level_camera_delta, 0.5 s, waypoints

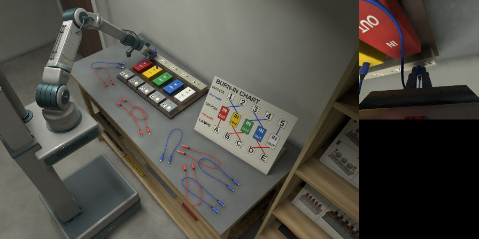R -166 1095 1502, 64 71 30, -42 0 91, 10. Base. Camera 1164, -1 75 66, 100 1 0

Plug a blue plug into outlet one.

R500508500499500501490 B500500500
